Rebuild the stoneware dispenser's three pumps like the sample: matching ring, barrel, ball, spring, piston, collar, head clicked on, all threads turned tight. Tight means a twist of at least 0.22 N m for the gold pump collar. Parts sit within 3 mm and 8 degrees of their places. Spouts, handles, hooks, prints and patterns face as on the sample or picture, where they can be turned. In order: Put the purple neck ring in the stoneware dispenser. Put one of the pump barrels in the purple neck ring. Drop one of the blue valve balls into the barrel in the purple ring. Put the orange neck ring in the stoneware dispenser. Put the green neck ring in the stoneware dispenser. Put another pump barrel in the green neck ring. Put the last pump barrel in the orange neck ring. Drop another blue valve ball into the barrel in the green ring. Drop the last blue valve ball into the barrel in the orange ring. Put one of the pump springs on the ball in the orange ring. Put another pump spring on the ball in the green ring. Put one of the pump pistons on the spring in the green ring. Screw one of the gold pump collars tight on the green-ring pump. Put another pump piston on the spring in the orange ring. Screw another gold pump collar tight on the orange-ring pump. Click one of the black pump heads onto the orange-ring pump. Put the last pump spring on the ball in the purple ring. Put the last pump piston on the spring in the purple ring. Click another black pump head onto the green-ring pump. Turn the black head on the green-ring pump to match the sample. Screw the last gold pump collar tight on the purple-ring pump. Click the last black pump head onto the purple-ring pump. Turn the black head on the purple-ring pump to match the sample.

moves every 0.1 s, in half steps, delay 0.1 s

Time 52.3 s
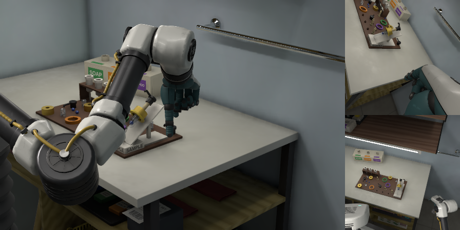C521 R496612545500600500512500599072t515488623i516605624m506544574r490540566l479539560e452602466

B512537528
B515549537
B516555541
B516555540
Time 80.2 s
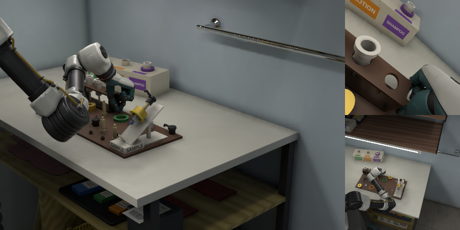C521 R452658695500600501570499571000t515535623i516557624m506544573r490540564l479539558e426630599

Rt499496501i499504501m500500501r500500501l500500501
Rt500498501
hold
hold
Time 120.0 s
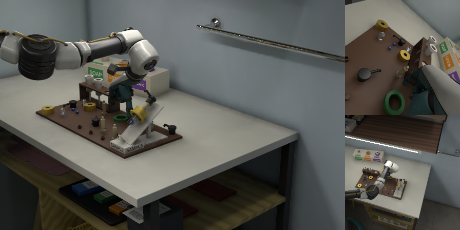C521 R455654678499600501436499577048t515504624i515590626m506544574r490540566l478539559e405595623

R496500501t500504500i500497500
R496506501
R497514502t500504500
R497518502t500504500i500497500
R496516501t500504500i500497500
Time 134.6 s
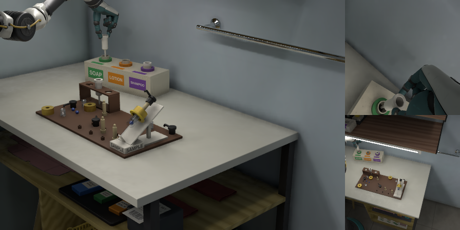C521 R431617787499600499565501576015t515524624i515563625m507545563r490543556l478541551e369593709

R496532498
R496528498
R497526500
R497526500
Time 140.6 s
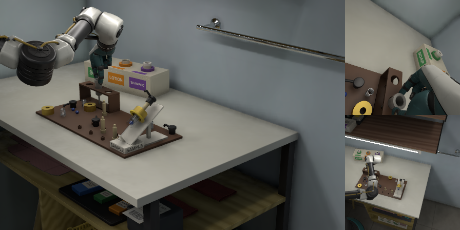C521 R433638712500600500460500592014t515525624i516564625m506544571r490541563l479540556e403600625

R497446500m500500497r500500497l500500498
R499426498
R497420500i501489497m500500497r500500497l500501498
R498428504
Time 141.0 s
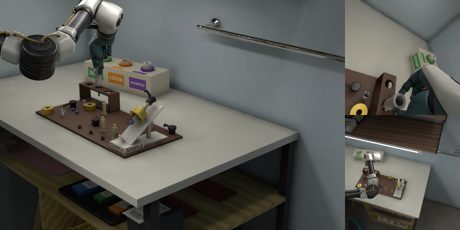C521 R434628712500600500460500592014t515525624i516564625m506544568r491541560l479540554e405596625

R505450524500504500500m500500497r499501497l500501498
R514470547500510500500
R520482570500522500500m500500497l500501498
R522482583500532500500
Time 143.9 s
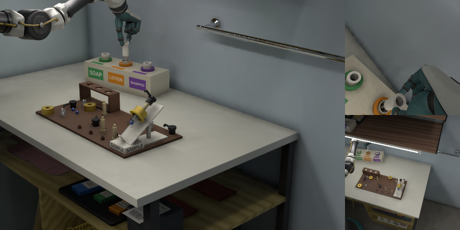C521 R452621771499600499548502588014t515525624i515564625m506545562r490542556l478542551e383590699

R495528496
R496526498
R496528498
R496528498
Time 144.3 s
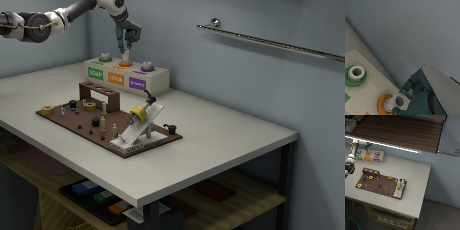C521 R452628771499600498547502588014t515525624i515564625m506545562r490542556l478542551e383592699

R495528496
R496522498
R496516498
R496508498
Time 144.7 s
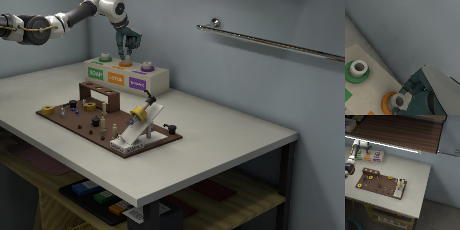C521 R452634771499600498547502588014t515525624i515564625m506545562r490542556l478542551e383594698

hold
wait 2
R496494498t501505499i501494499
Rt500499500i500499500
Rt500498500i500502500
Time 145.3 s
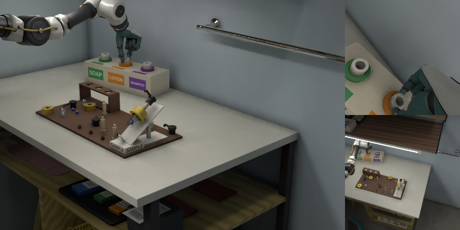C521 R452636771499600498547502588015t515525624i515564625m506545562r490542556l478542551e382594698

R496492498t500496500i500504500
R496482498t500495500i500508500m500500502r500499502l500499501
R495468496i500507500m500499506r500497503l501498505
R489448486499502498500t500499500r500499506l500499503
R484438472498504497500m500500506r500499504l501498506
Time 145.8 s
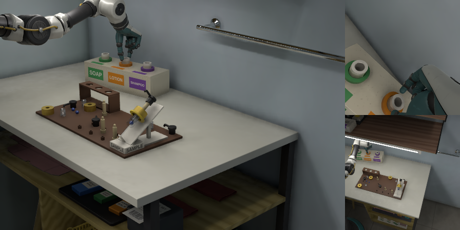C521 R452634771499600498547502588022t515520624i515570625m506545563r490541557l478542551e383594698

R473446453498506497500m500500506r500500503
R465466439498508497500r500500502
R459482428498510497500m500499504r500500502l500500502
R454484417496514495500m500500502r500500502
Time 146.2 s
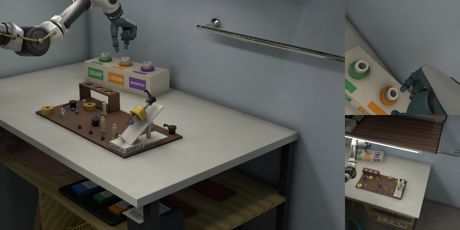C521 R448624763501600497551502586023t515520624i515573625m506544572r490540563l479539558e383604693

R445486406494516495500r500500502
R441494400492518493500r500500502
R440502395492520493500
R441514397492520493500
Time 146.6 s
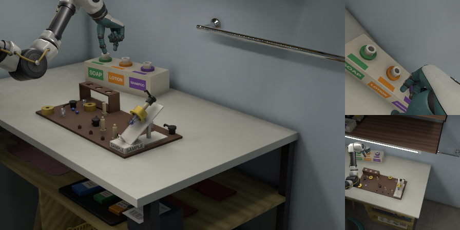C521 R440622749504600495558502581023t515520624i515573625m507544574r490540565l478539559e382619679

R442524398492520493500
R443538400492522493500
R444546404492522493500
R447552408492520493500
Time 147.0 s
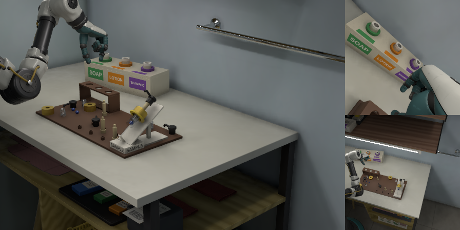C521 R428626726510599489570501571023t515520624i515573625m507544574r490540566l479539559e380630660

R449558411492518493500
R450562412492518493500
R452564418494516495500
R462566439495514496500
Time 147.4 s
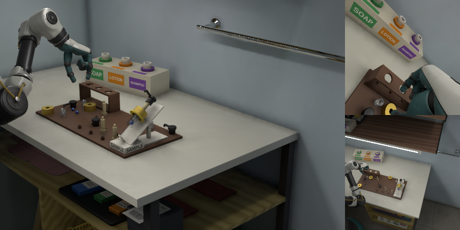C521 R418638708513598484579500561023t515520624i515573625m507544574r490540566l479539559e374637639

R477564462496510498500
R488552484
R495534494
R497516500499500498500
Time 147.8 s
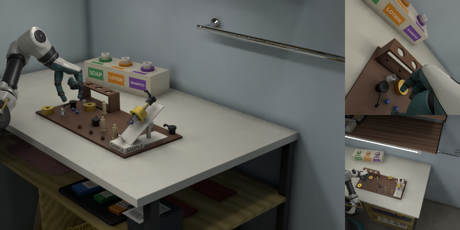C521 R413649698513597480583500555023t515520624i515573625m507544574r490540566l479539559e365641627

hold
hold
hold
hold
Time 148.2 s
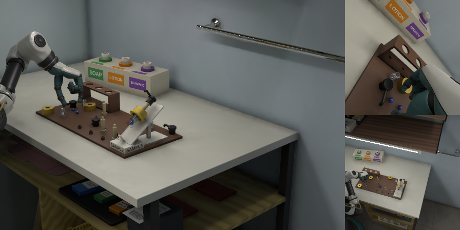C521 R413653698514597480583500555023t515520624i515573625m507544574r490540566l479539559e363642627

hold
R500496503
R499496506
hold
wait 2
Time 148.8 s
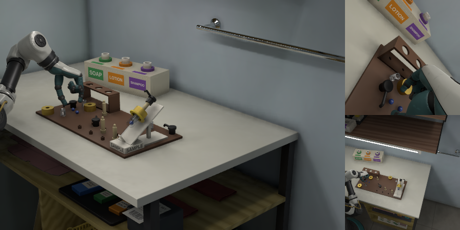C521 R413653699514597480583500555023t515520624i515573625m507544574r490540566l479539559e363643628

R499502498t500505500i500494500
R499508498t500501500i500498500
R499518498t500505499i500494499m500500499r500500499l500500499
R497522500t500503500i500495500m499500500r500500501l500500501
R498520501t500508500i500496500
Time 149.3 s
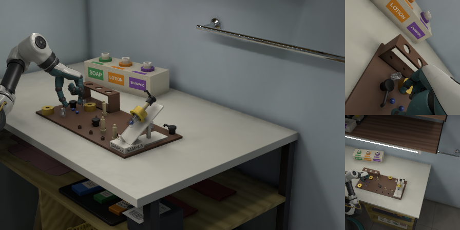C521 R413654698514597480583500555019t515522624i515570625m507544574r490540566l479539559e362643627

R498514501t500502501i500497501m500500501r500500501
Rt500502501i500496500
Rt500503500i500497500
Rt500505499i500495499m500500499r500500499l501500499
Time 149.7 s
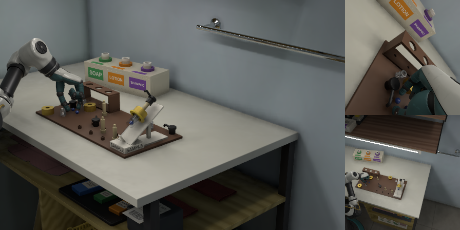C521 R413658698514597480583500555012t515527624i515565626m506544574r490540566l478539560e360643626

Rt500503500i500499500m500500499
Rt500503499i500496499
Rt499503500i500496500m500500501
Rr500500501
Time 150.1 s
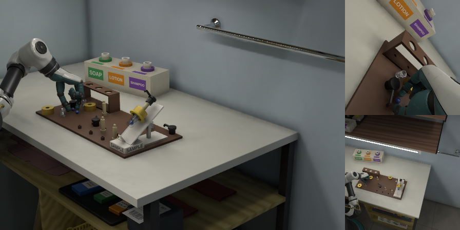C521 R413658698514597480583500555006t515531624i516561625m506544574r490540566l479539559e360643626

Ri500497501
Rt500503500i500496500
R496498501i501495500
Rt500499500i500498499
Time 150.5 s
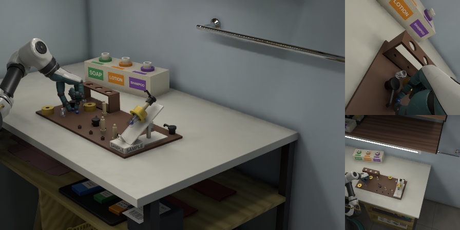C521 R413658698514597480583500555001t515534624i516558626m506544575r490540566l479539559e360643626

Rt501502499i501495498m500500498r500501498l500500499
R498498501t501503499m500500497l500500498
Rt501505499r500500497
Rm500500497r500500497l500500498
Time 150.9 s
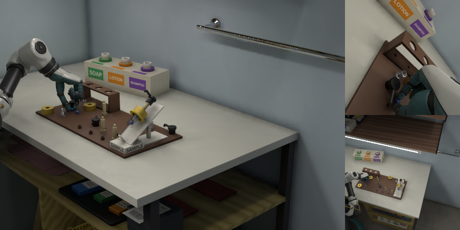C521 R413658698514597480583500555001t515533624i516555625m506544573r490540565l479539558e360644626

Rt501504499
Rm500500498r500501498
hold
hold
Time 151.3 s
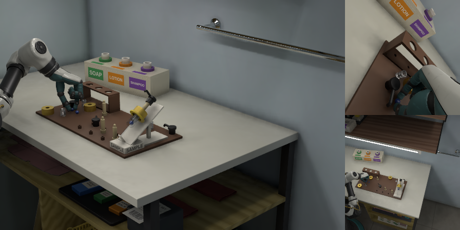C521 R413658698514597480583500555001t515533624i516555625m506544570r490541562l479539556e360644626

R498492501
R498484501
R500464503
R501444512503500500500
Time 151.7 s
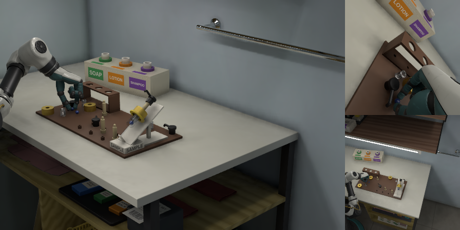C521 R413657699514597480583500555001t515533624i516555625m506544570r490541562l479539556e360643627

R506430535
R511426562504500502500
R513432582504500505500
R516436593506500505500
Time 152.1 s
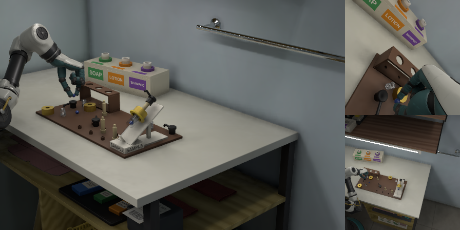C521 R414647703514597481583499555001t515533624i516555625m506544570r490541562l479539556e364643638

R519440596506500505500
R520440597508500504500
R520444597508500504500
R518448599508500504500
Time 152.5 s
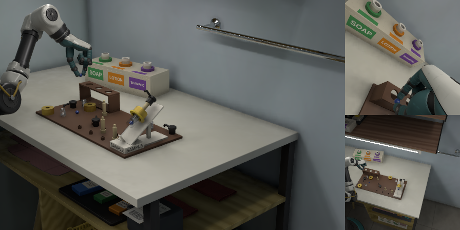C521 R418634723509599486583500555001t515533624i516555625m506544570r490541562l479539556e364639665

R519458603508500504500
R520466605510500503500
R521476606511500504500
R520484607511500504500
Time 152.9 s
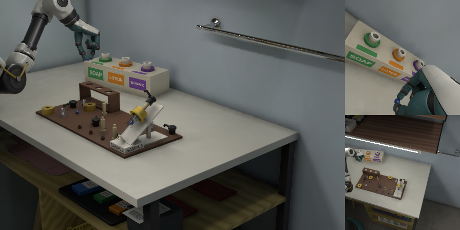C521 R423626744506599491583500555001t515533624i516555625m506544570r490541562l479539556e364628686

R520494607508500504500
R521500609508500504500
R522506608508500504500
R522508603508500501500
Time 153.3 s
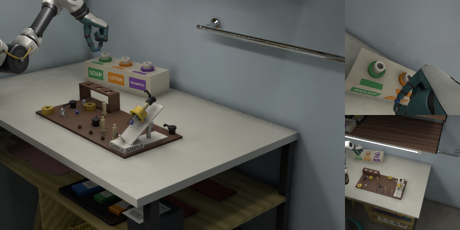C521 R427625766502600495583501555001t515533624i516555625m506544570r490541562l479539556e364615699

R517510587506500501500
R511510569506500501500
R508514541
R503518518
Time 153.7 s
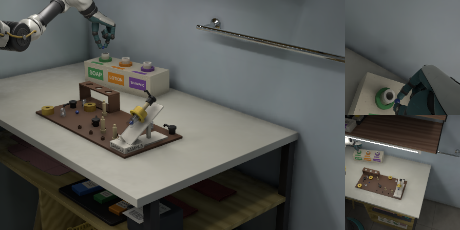C521 R430627783500600498583501556001t515533624i516555625m506544570r490541562l479539556e364599709

R498514501
R498506497
hold
hold
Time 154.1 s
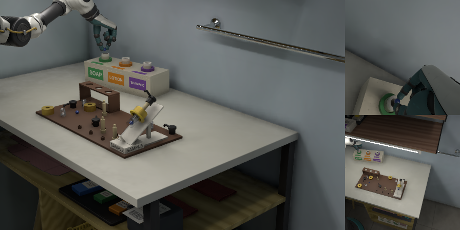C521 R431630787500600500583500555001t515533624i516555625m506544570r490541562l479539556e364598710

hold
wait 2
R496494495
hold
hold
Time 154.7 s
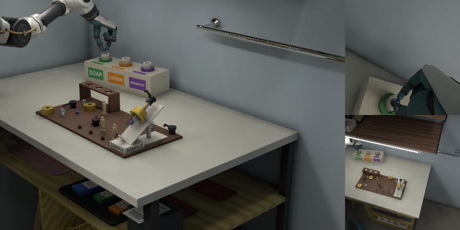C521 R431630786500600500583500555001t515533624i516555625m506544570r490541562l479539556e364598709

hold
R499502498
R502506499
R502508499
R500506500
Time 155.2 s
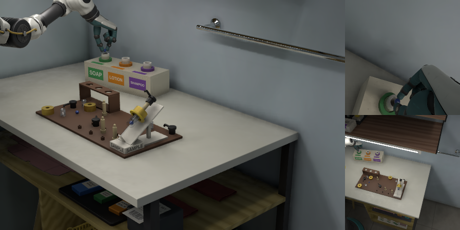C521 R432630786500600500583500555001t515533624i516555625m506544570r490541562l479539556e365598709

R499504498
hold
hold
hold
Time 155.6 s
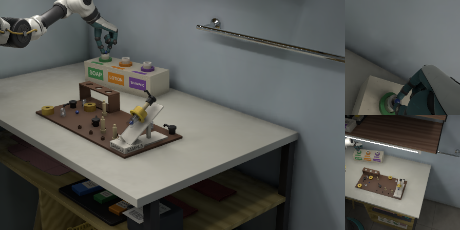C521 R432632786500600500583500555001t515533624i516555625m506544570r490541562l479539556e365598709

R496494498t500502500i500499500
Rt499500500i500499500
Rt500498500i500502500
R496492498t500496500i499504500
R496484498t501495500i500505500
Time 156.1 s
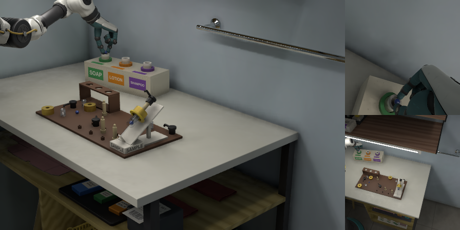C521 R432632786500600500583500555003t515532624i516556625m506544570r490541562l479539556e365598709

R495474494t500497500i499506500m500500501r500500501l500500501
R487474480t500499500i499505500m500500502r500500502l500500502
R478482457500504500500t500501500r500499503
R464492432500508500500m500500502r500500502l500500502
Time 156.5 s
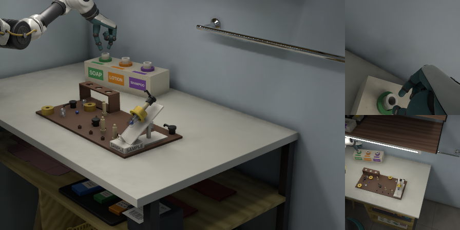C521 R431628784500600500583500555009t515529624i515563625m507544571r490541563l479539558e365600709

R458492417500512500500i500501500m500500502r500500502
R453492406500516500500i500501500r500500502
R449492401498518501500m500500502
R449496394498520501500
